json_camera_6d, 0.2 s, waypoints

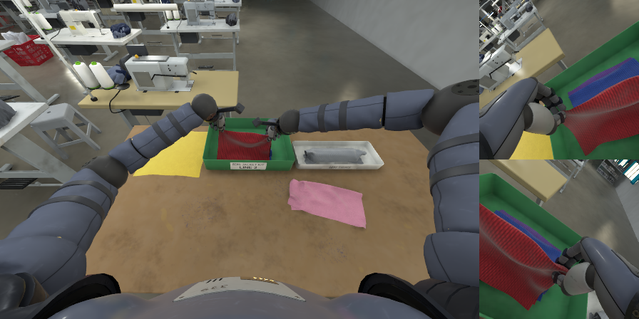R 129 -90 706, -7 57 82, -1 -82 57, 0, tips 16 43 122, 21 56 125, 4 53 124, -12 50 122, -27 52 109. L -75 -127 682, 7 57 82, 1 82 -57, 0, tips 15 -45 122, 21 -58 125, 4 -56 123, -12 -55 122, -28 -57 109. Base. Head 0 52. Camera 620, 0 -61 -79
{"right": {"position": [0.129, -0.090, 0.706], "rotation": [-0.997, -0.038, -0.063, -0.005, -0.821, 0.570], "gripper": 0.000, "thumb": [0.016, 0.043, 0.122], "index": [0.021, 0.056, 0.125], "middle": [0.004, 0.053, 0.124], "ring": [-0.012, 0.050, 0.122], "little": [-0.027, 0.052, 0.109]}, "left": {"position": [-0.075, -0.127, 0.682], "rotation": [0.998, -0.042, -0.050, 0.005, 0.819, -0.574], "gripper": 0.000, "thumb": [0.015, -0.045, 0.122], "index": [0.021, -0.058, 0.125], "middle": [0.004, -0.056, 0.123], "ring": [-0.012, -0.055, 0.122], "little": [-0.028, -0.057, 0.109]}, "base": [0.000, 0.000, 0.000], "head": [-0.002, 0.909]}

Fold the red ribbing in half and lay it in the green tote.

{"right": {"position": [0.129, -0.092, 0.709], "rotation": [-0.997, -0.038, -0.061, -0.004, -0.822, 0.570], "gripper": 0.000, "thumb": [0.017, 0.055, 0.117], "index": [0.020, 0.046, 0.121], "middle": [0.004, 0.050, 0.123], "ring": [-0.012, 0.050, 0.122], "little": [-0.027, 0.052, 0.109]}, "left": {"position": [-0.075, -0.130, 0.686], "rotation": [0.998, -0.042, -0.051, 0.005, 0.820, -0.572], "gripper": 0.000, "thumb": [0.017, -0.056, 0.117], "index": [0.020, -0.050, 0.122], "middle": [0.004, -0.055, 0.123], "ring": [-0.012, -0.055, 0.122], "little": [-0.028, -0.057, 0.109]}, "base": [0.000, 0.000, 0.000], "head": [-0.003, 0.909]}
